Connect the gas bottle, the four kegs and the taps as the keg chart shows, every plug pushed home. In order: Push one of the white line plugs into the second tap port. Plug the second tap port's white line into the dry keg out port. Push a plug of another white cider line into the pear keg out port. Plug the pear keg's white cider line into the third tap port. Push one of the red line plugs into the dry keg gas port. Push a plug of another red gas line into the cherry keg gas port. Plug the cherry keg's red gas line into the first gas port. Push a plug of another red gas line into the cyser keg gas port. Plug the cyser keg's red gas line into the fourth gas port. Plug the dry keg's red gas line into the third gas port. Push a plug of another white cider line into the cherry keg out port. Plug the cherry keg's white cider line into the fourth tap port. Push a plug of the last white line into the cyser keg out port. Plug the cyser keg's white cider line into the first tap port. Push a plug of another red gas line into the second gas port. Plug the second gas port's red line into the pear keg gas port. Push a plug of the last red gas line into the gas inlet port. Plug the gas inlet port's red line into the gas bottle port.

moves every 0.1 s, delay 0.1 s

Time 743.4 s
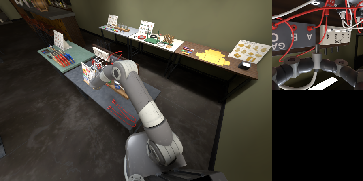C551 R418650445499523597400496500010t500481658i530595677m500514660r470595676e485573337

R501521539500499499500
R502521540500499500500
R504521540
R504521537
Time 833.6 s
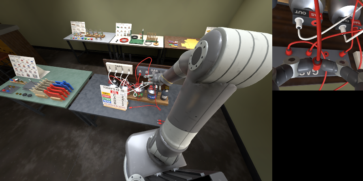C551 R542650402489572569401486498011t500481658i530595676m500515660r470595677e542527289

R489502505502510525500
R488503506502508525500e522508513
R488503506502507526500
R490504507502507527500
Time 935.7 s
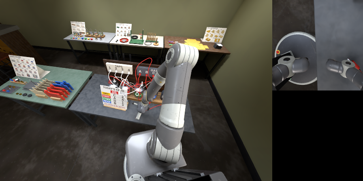C551 R504712346473595488534522592029t500473658i530625657m500525660r470625657e543552334

R502501522494531493500
R504501520494531493500
R506501517495531493500
R507500513495531493500
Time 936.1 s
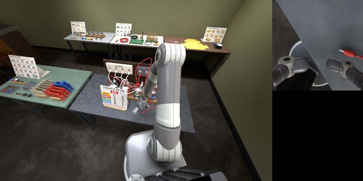C551 R505712357478597489578524557029t500473658i530625657m500525660r470625657e529552335

R509499511495531493500
R510500509496531494500
R511500508497531494500
R512501506496531494500
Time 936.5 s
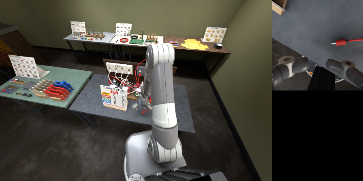C551 R509713362482598492598519511029t500473658i530625657m500525660r470625657e520552334

R512502505496531495500
R512504505497531495500
R513507504497531495500e489506503
R513510503497532495500
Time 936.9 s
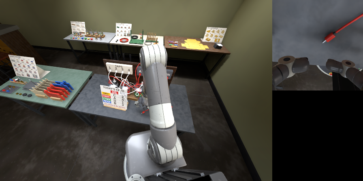C551 R514713364486599494594512469029t500473658i530625657m500525660r470625657e515553334

R513513503497532496500
R511516502497531497500
R509521501497529497500
R506523501497526498500
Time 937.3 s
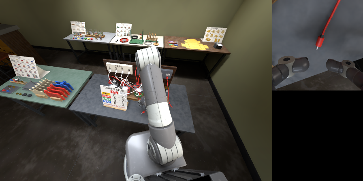C551 R520720365489599494564503423029t500473658i530625657m500525660r470625657e510560339

R502522499498519499500
R501518499500512499500
R500510499
R500503500500501500500
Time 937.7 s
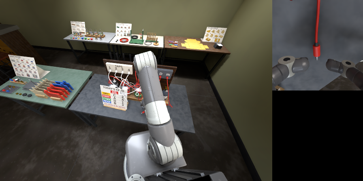C551 R521728365489599495543500410029t500473658i530625657m500525660r470625657e510566344

hold
hold
R500506500500497500500
R500512500500494500500
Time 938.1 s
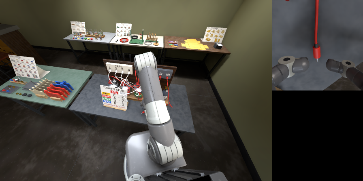C551 R521729365489599495542500409029t500473658i530625657m500525660r470625657e510567344

R500514501501494500500
R500513502501494500500
R501514501500496500500
R500514501500497500500
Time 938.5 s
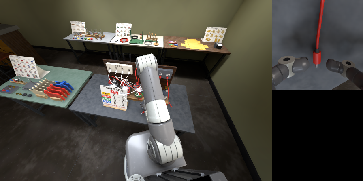C551 R521735366490599494550500413029t500473658i530625657m500525660r470625657e512571348

R499513500
R498510499
R499508498
R500506499
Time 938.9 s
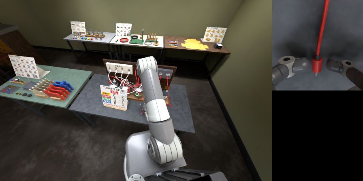C551 R521741365490599494552500415029t500473658i530625657m500525660r470625657e514577351

R500503500
hold
Rt500504500m500496500
hold
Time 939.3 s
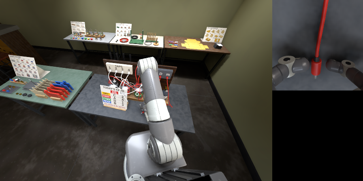C551 R521742365490599494552500415028t500473658i530625657m500525660r470625657e514577351

Rt500504500m500496500
R500501500t500503501m500496501
Rt500503501m500496501
Rm500496501
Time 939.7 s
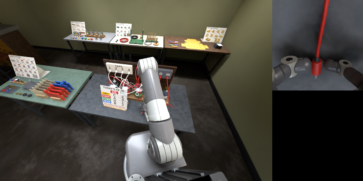C551 R521742365490599494552500415019t500478658i530625657m500519659r470625657e514577351

Rt500503500m500495500
Rt500499500m500499500
R500502500t500504498i500497502m500492496r500497503
Rt500509495i500494505m500484491r500493506
Rt500513493i500493506m500479487r500493506
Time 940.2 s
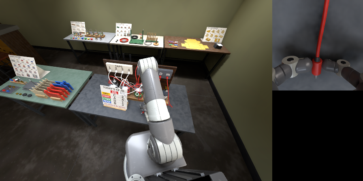C551 R521742365490599494552500415014t500479657i530625657m500516660r470624657e514577351

Ri500493506m500481488r500492506
Rt500514493i500493506m500480489r500492506
Ri500492506r500492506
Rr500492505
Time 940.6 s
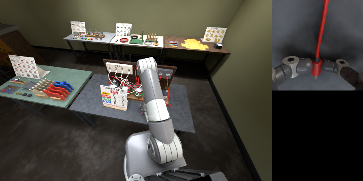C551 R521742365490599493552499415011t500480657i530623658m500514658r470615665e513578351

Ri500492506r500492505
Rm500479488r500492505
Ri500492506r500492505
hold
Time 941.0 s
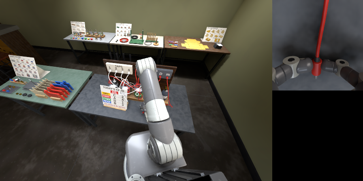C551 R521742365491599492552498415011t500480657i530621660m500514659r470612667e512578351

R498499502
R498495502i500492506r500492505
R499489502i500492506r500492505
R500484501i500492505r500492505
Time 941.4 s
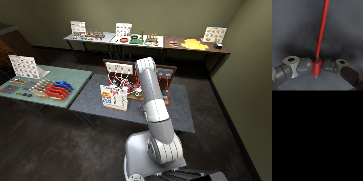C551 R521741365491599493552499415011t500480657i530617663m500514659r470608670e512577351

R500479500i500492505r500492504
R500476500i500492505
R500478500i500492505
R500483500i500492504r500497501
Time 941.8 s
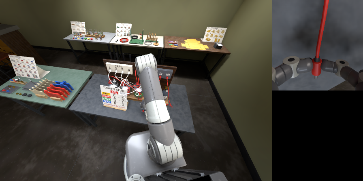C551 R521732365490599494552500415011t500480657i530607669m500514659r470598675e511569346

R500491500i500492504
Ri500493504r500498501
R500500500
hold
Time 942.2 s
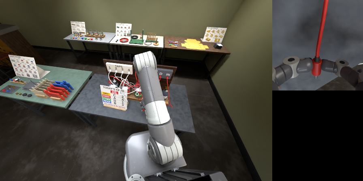C551 R521728365490599494552500414011t500480657i530597675m500514659r470595676e509566343

R500498500
R503490501500501499500
R507480501501502498500
R515469502504502494500
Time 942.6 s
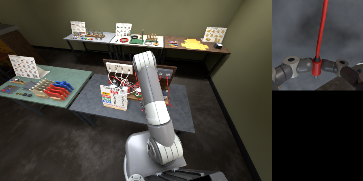C551 R521726365490599494552500414011t500480657i530596676m500514659r470595676e508564342

R523461505507501490500
R529459507508501487500
R531461508509501486500
R531462511510501485500
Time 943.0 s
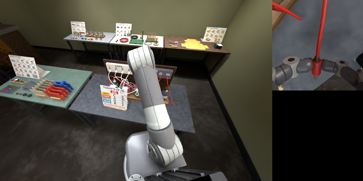C551 R533708368506600505549502413011t500480657i530595676m500514659r470595676e501550326

R532462513511502484500
R530463517512501483500
R528464520513501481500
R526464523514501480500
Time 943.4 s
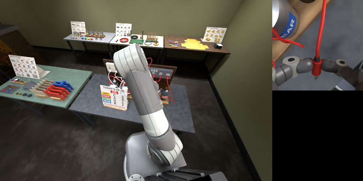C551 R545693373525595519549505413011t500480657i530595676m500514659r470595676e493546316

R524464526515500479500
R523465528515500478500
R521466529516499478500
R520467529516497477500
